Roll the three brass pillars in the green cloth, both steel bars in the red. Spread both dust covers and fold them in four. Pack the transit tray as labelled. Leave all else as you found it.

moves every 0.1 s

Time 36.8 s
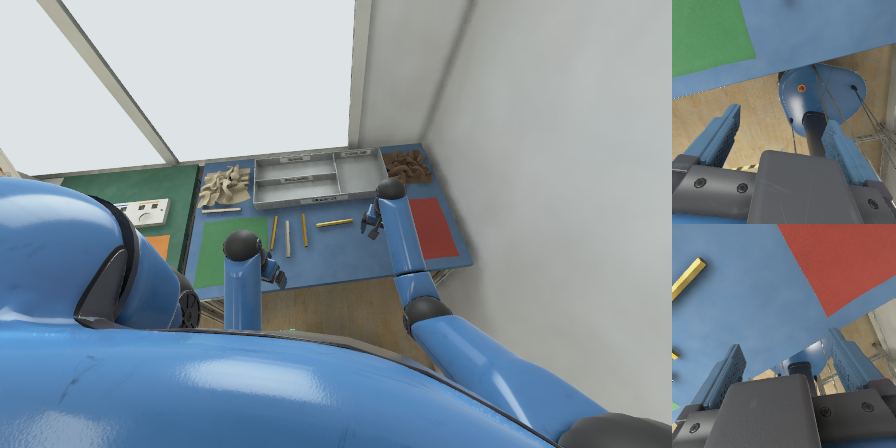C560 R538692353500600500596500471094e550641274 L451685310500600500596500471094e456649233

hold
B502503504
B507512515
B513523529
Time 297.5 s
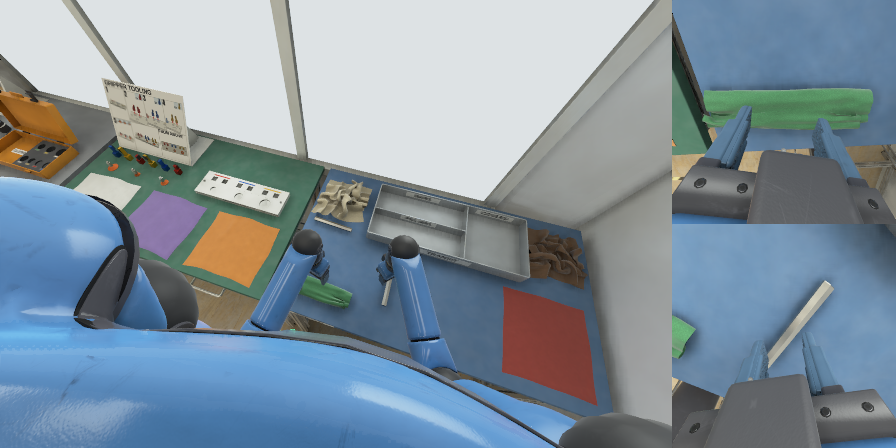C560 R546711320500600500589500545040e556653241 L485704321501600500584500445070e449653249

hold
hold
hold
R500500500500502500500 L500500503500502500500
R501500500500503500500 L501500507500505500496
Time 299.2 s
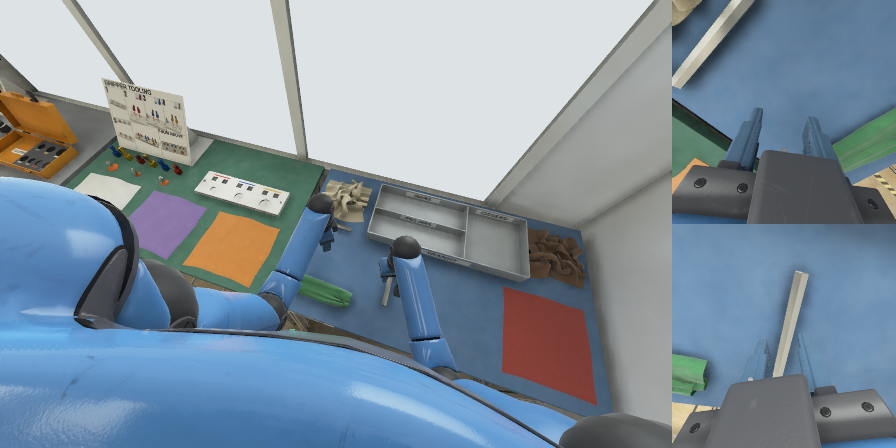C560 R548712321500600501600499504032e556653241 L492709354501600500526500403047e462651280

R502501501500510500500 L506504527500517500500
R502501501500510500500 L506504527501518500496
R501501500500510501500 L506504528501518500500
R501501500500510501500 L506503528501517500496
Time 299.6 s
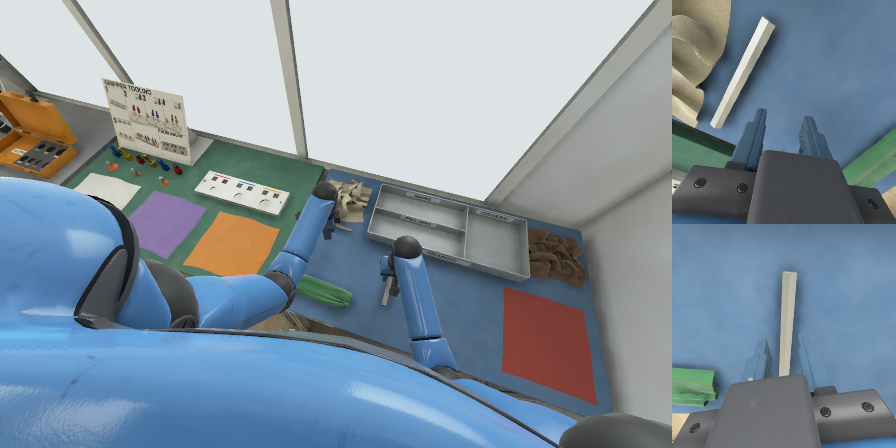C560 R549713321500600500599500489032e556653241 L495711367500600500499500400039e466647292

R501501500500510500500 L506503528500517500500
R501500501500510500500 L506503527500517500497
R501500501500509500500 L506503524501515500500
R501501500500508500500 L505503521501513500500
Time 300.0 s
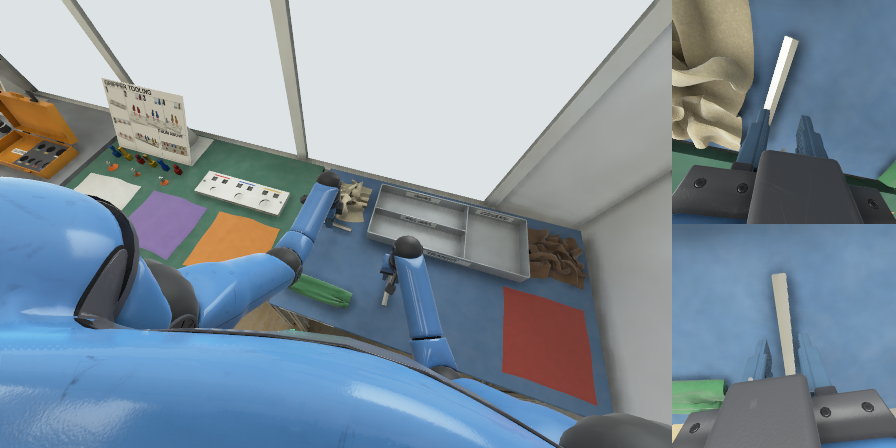C560 R549713321500600500597500474032e556653241 L497713378500600500474500403032e470640304

R501501499500505500500 L503501515501509500500
R501500499500503500500 L502500509500506500500
L501500504500503500500
hold
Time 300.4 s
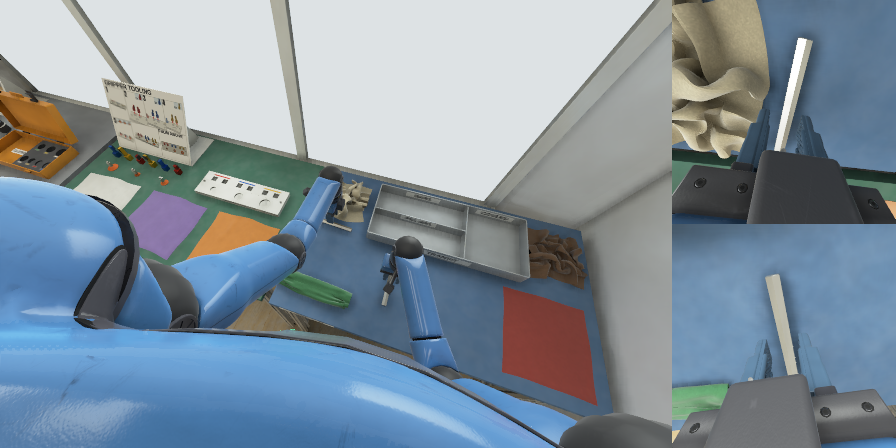C560 R550713321500600500595500469032e556653241 L498713383500600499464500407032e472637310

hold
R500504500 L500504498
R500509500 L500510497
R500514499 L501515496
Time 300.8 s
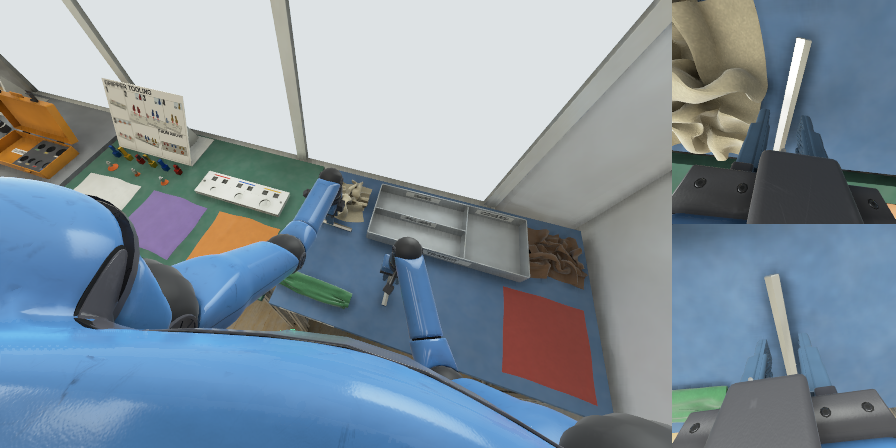C560 R550715321500600500595500469032e556653242 L498716382500600500464500407032e472637310

R501517499 L501518497
R501516499 L501517498
R500513500 L501513499
R500509500 L500509500
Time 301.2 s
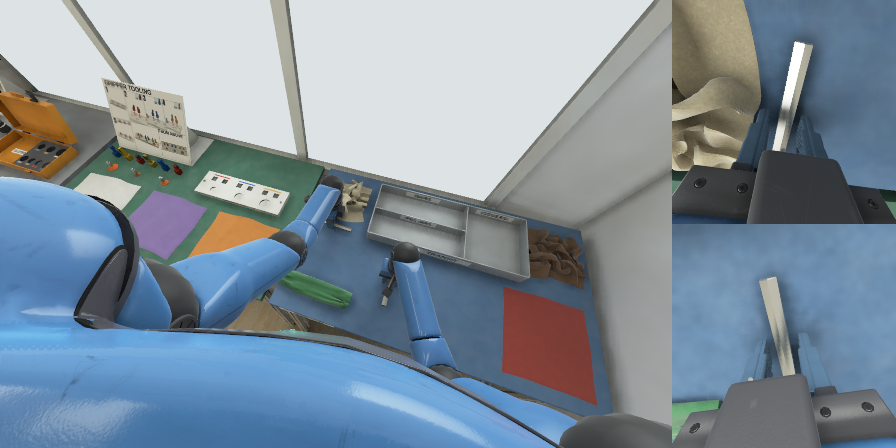C560 R550722321500600500595500469032e556653242 L499723381500600500464500407032e473635311

R500505500 L500505500
R500502500 L500502500
hold
hold
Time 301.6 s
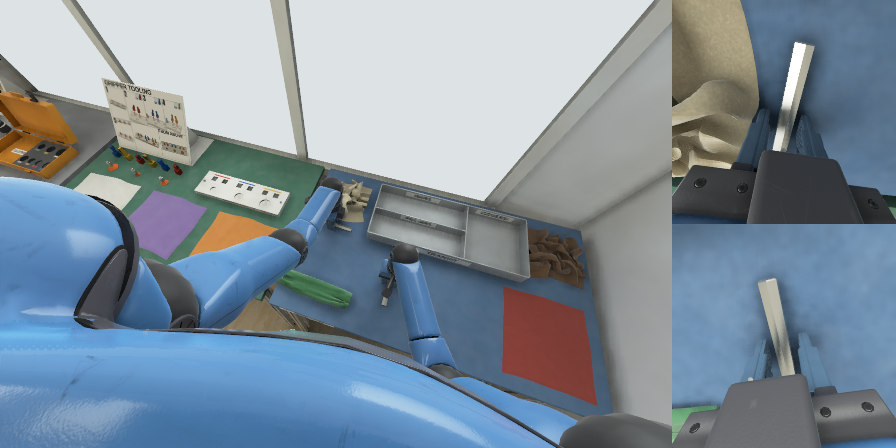C560 R550724321500600500595500469032e556652242 L499724381500600500464500407032e473635312

R500500500500500500468 L500499500500500500468
hold
hold
hold
hold
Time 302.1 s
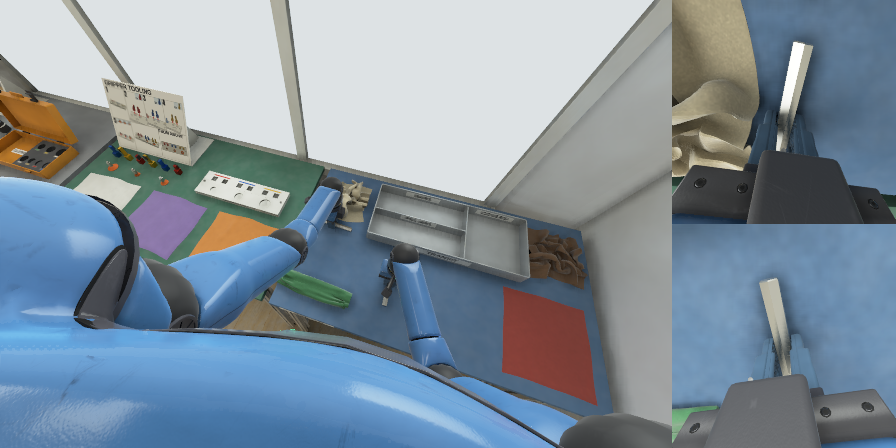C560 R550724321500600500595500469017e556652242 L499724381500600500464500407018e473635312

hold
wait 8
R500497500 L500497499
R500493499 L499493499
R500488499 L499486498
